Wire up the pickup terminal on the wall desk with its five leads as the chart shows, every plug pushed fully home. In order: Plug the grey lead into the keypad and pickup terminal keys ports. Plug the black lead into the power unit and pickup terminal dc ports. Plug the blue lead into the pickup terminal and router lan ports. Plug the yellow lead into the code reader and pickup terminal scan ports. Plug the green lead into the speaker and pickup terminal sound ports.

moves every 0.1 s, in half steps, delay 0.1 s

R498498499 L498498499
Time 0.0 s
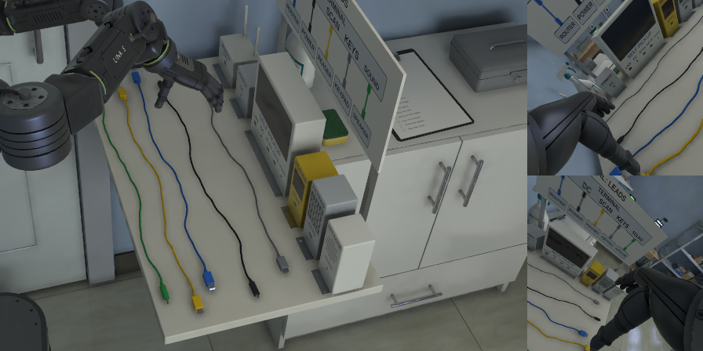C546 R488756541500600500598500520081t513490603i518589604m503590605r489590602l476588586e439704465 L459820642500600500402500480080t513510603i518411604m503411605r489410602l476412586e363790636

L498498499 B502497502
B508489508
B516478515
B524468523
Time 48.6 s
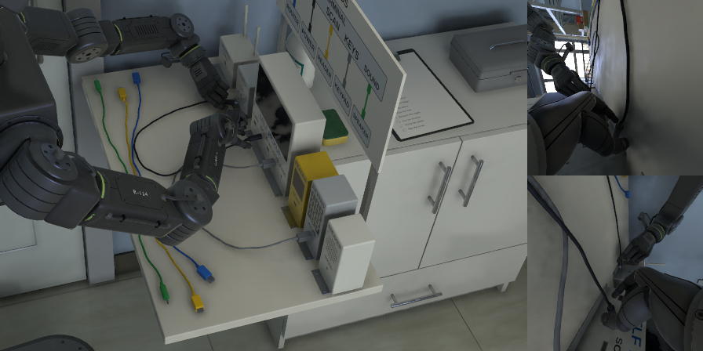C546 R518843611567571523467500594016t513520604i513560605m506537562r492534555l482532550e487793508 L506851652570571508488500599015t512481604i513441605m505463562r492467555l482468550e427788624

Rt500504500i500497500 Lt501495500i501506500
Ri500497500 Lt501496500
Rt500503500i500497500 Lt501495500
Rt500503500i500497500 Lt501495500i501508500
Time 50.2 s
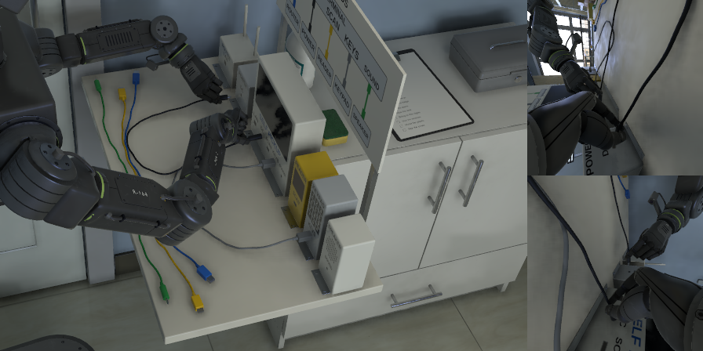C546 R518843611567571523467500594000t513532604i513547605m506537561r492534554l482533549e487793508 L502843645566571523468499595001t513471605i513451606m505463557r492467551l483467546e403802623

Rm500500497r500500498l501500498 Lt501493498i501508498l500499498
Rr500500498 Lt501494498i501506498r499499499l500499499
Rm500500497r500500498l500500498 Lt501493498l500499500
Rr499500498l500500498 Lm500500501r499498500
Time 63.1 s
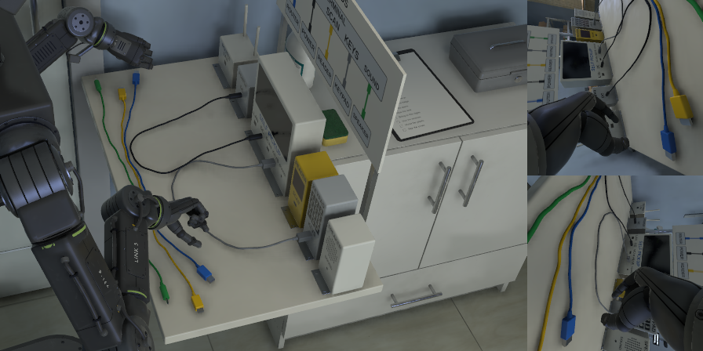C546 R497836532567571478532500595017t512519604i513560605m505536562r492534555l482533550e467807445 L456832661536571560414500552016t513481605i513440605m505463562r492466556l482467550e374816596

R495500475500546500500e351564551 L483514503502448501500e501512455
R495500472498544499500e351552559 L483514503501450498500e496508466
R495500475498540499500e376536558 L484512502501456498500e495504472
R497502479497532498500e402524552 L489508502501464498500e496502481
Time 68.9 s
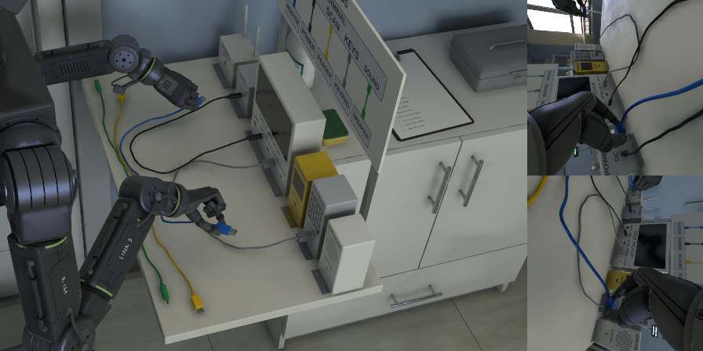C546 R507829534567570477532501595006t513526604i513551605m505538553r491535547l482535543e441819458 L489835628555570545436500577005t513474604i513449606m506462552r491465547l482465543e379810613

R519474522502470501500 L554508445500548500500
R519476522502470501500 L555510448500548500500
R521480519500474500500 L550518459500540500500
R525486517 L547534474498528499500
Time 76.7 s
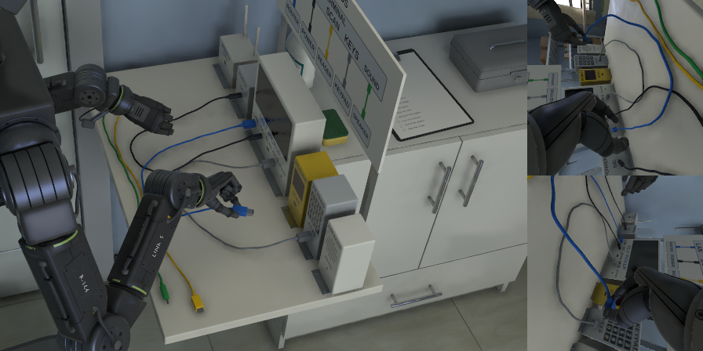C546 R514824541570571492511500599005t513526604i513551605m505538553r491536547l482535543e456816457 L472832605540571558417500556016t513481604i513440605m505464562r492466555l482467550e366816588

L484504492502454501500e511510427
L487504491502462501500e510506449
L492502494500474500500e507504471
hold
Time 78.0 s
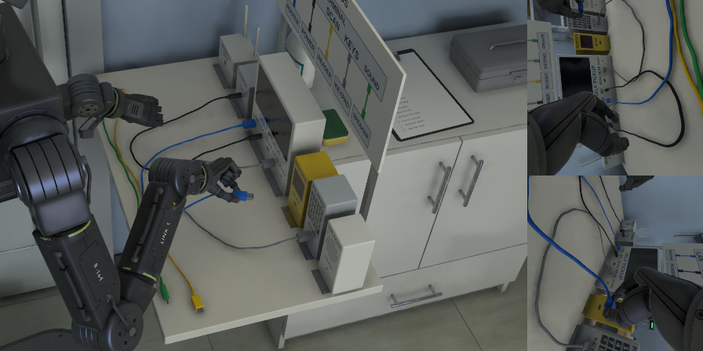C546 R513823555571571498503500600005t513526604i513551605m505538553r491536547l482535543e461816464 L464833614517570569403500524016t513481604i513440605m505464562r492466555l482467550e366818576

B526527571
B526528573
B525527570
B522523562
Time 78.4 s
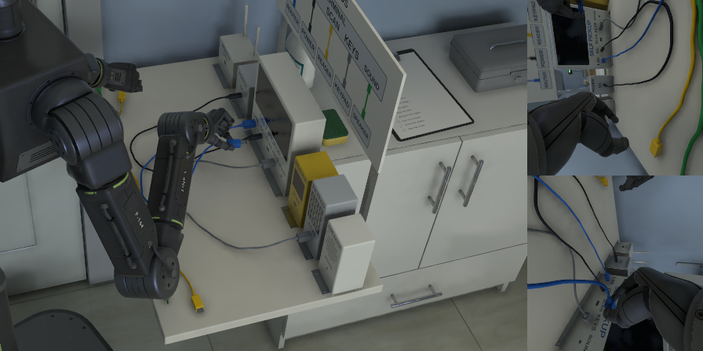C546 R508824593570571512483500599005t513526604i513551605m505538553r491536547l482535543e474816492 L448833642502571571400499504016t513481604i513440605m505464562r492466555l482467550e359818583

B518518549
B512512534
B506506517
hold
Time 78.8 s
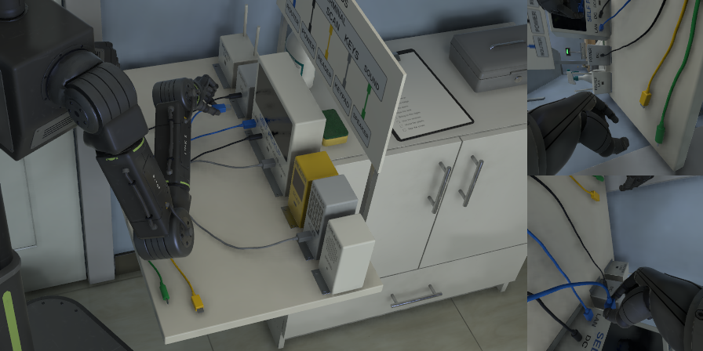C546 R500824616568571521470500596005t513526604i513551605m505538553r491536547l482535543e481816514 L434833656494571570400500491016t513481604i513440605m505464562r492466555l482467550e353818587

hold
hold
hold
hold
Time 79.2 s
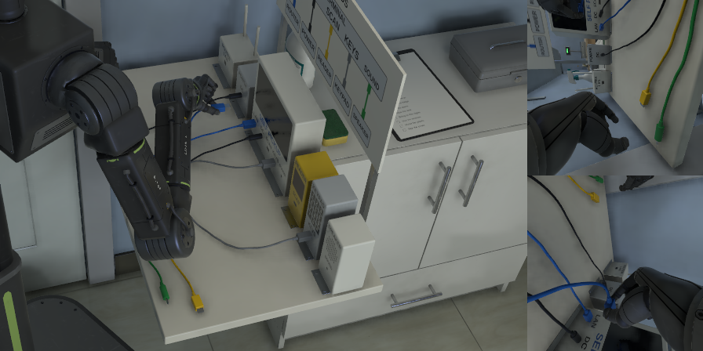C546 R500823615567571521470500595005t513526604i513551605m505538553r491536547l482535543e481816515 L434833656493571570400500491016t513481604i513440605m505464562r492466555l482467550e353818587

hold
hold
hold
hold
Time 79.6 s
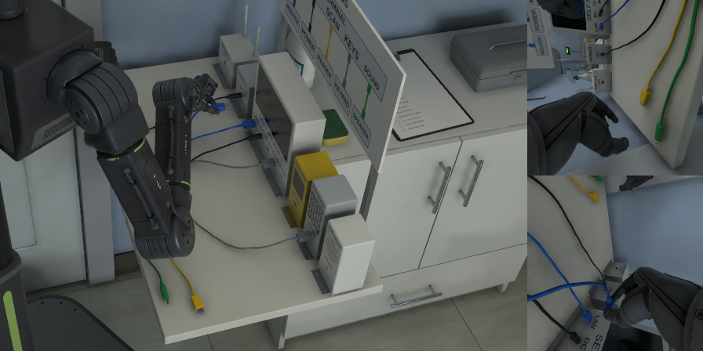C546 R500824616568571521470500595005t513526604i513551605m505538553r491536547l482535543e481816515 L434833656493571570400500491016t513481604i513440605m505464562r492466555l482467550e353818587

hold
hold
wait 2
R491504523t500512496i502489496
R481510548
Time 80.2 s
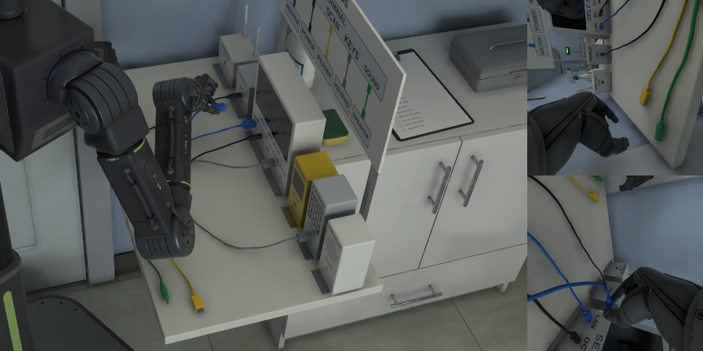C546 R500824616568571521470500595005t513526604i513551605m505538553r491536547l482535543e481816515 L434833656493571570400500491016t513481604i513440605m505464562r492466555l482467550e353818587

R470518580500498500500
R463522602
R457524615500496500500e484502605
R454526622e507488609
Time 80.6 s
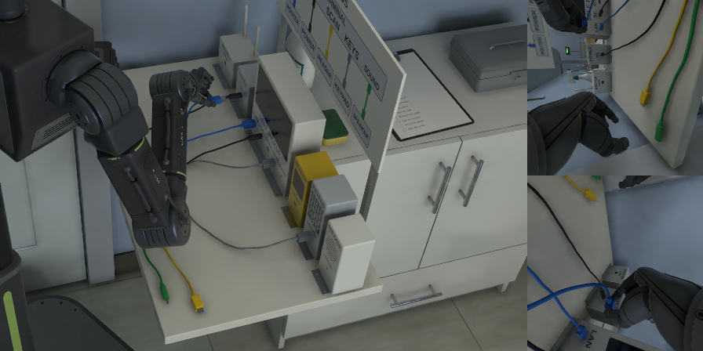C546 R497826626567571521470500595005t512527604i513551605m505538553r491536547l482535543e478818525 L434833656493571570400500491016t513481604i513440605m505464562r492466555l482467550e353818587

R454526622e516478611
R454526622502496499500e503476609
R455526620
R455526620503496501500
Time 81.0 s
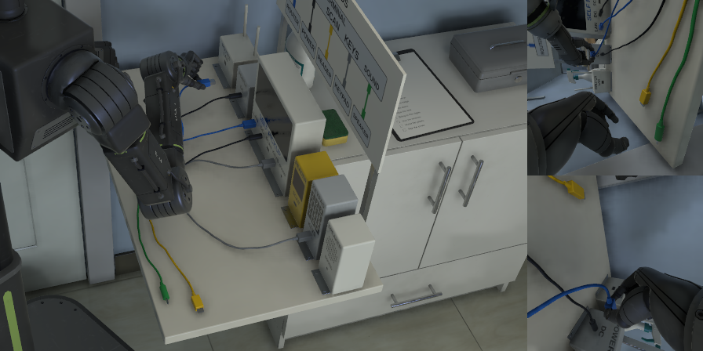C546 R490831645567571521469501595005t512527604i513551605m505538553r491536547l482535543e479815543 L434833656493571570400500491016t513481604i513440605m505464562r492466555l482467550e353818587

R455528620501496502500e474464609
R460530613e492452604
R481538586501496502500e514452581
R501544554t503512496e521460553
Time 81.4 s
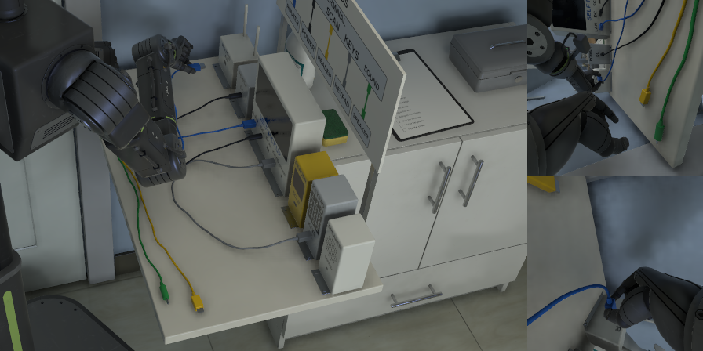C546 R484836665567571522468501595005t512526604i513551605m505538553r491536547l482535543e475810561 L434833656493571570400500491016t513481604i513440605m505464562r492466555l482467550e353818587

R512536526e520474525
hold
hold
hold
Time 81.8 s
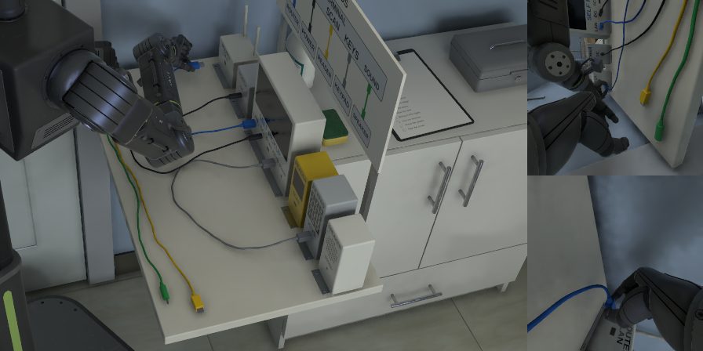C546 R484841672567571523467500594005t513527604i513551605m505538553r491536547l482535543e477805567 L434833656493571570400500491016t513481604i513440605m505464562r492466555l482467550e353818587

hold
R527500505503498498500
R550502508505496497500
R565504513
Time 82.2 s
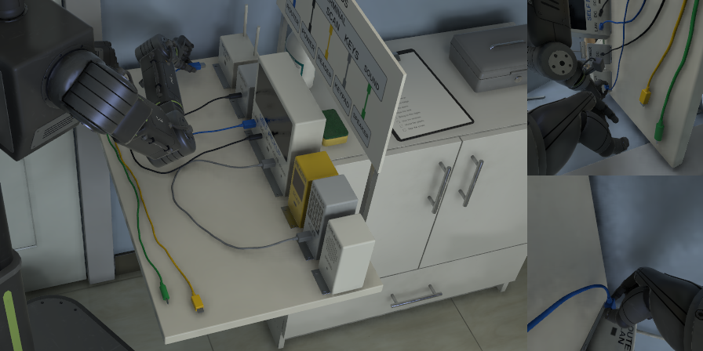C546 R486842673567570524466500594005t513526604i513551605m505538553r491536547l482535543e478805567 L434833656493571570400500491016t513481604i513440605m505464562r492466555l482467550e353818587

R565502513
R550500511502498499500
R534498509
R518498505
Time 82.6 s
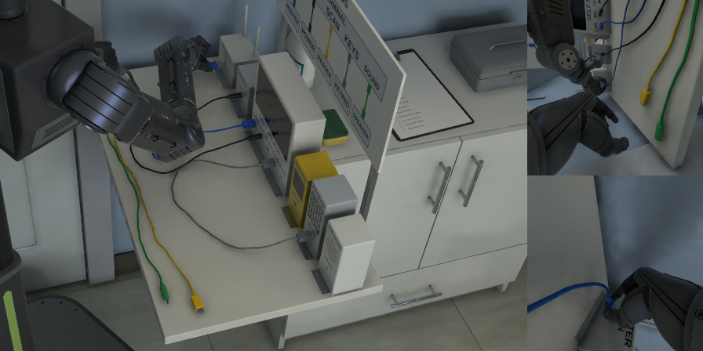C546 R495842675567569526464499593005t513526604i513551605m505538553r491536547l482535543e482802568 L434833656493571570400500491016t513481604i513440605m505464562r492466555l482467550e353818587

R511498502
R505498504
R500498504
R499498506
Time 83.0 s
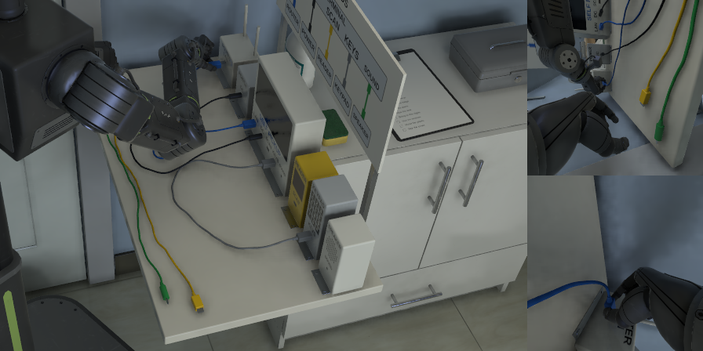C546 R497842676567569527464498593005t514527604i513551605m505538553r491536547l482535543e483801569 L434833656493571570400500491016t513481604i513440605m505464562r492466555l482467550e353818587

R499500506
Rt500512497
hold
hold
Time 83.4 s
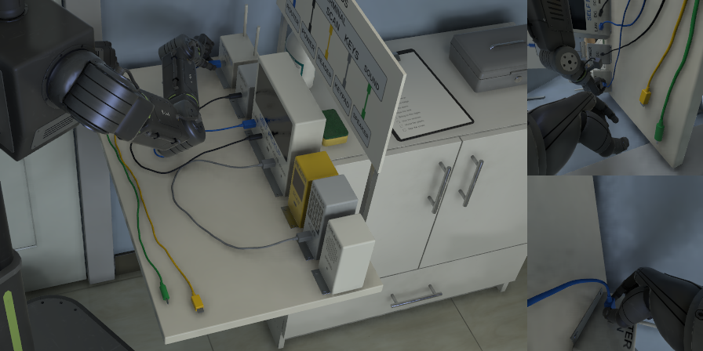C546 R497843677567569527464498593005t514527604i513551605m505538553r491536547l482535543e482801571 L434833656493571570400500491016t513481604i513440605m505464562r492466555l482467550e353818587

hold
R503498493t499515495i502486495
R507500489t500523491i504478491
R511500488t501526489i505475489
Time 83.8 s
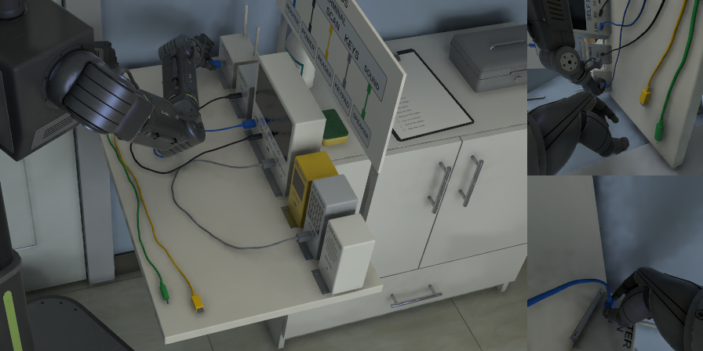C546 R497842677567569527464498593005t514527604i513551605m505538553r491536547l482535543e482801571 L434833656493571570400500491016t513481604i513440605m505464562r492466555l482467550e353818587

R514500491i505475488
R515500498
R518500498t503525489
R516500499
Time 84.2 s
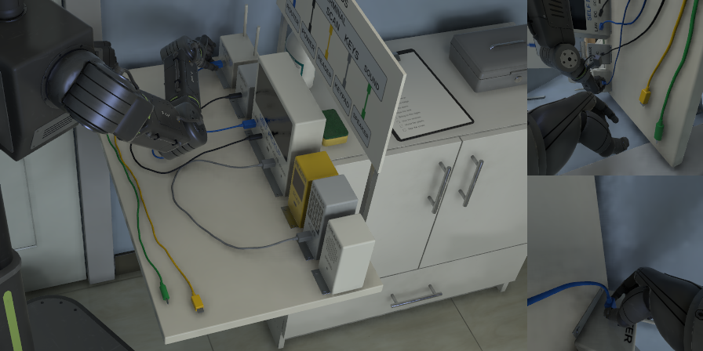C546 R498842676567569527464498593004t513527604i513551605m505538553r491536547l482535543e483801569 L434833656493571570400500491016t513481604i513440605m505464562r492466555l482467550e353818587

hold
hold
R511500498
hold
hold
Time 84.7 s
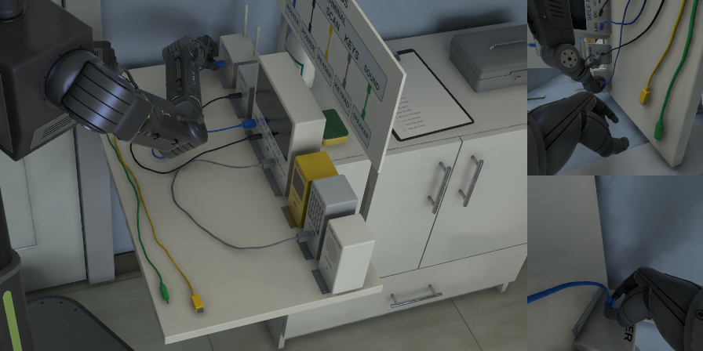C546 R499842676567569527464498593004t513528604i513551605m505538553r491536547l482535543e484801570 L434833656493571570400500491016t513481604i513440605m505464562r492466555l482467550e353818587

R516500499t504531484i506470483
R523500499497502499500t504532483i506468482
R529500501496502498500
R533500503i506468482
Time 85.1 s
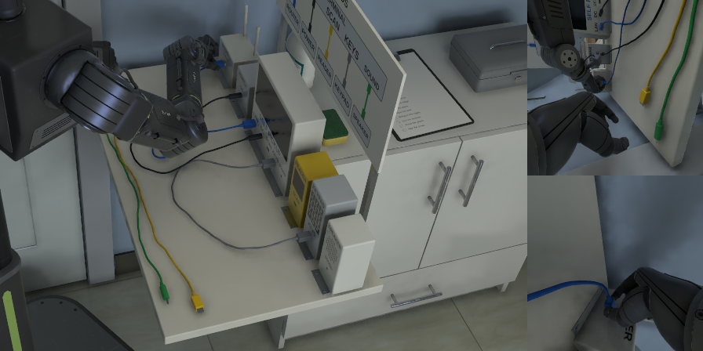C546 R500842676567569527464499593004t513528604i514551605m505538553r491536547l482535543e484800570 L433833656494571570400500491016t513481604i513440605m505464562r492466555l482467550e353818587

R535502504496502498500
R537502503496502498500
R533504500
R532504499
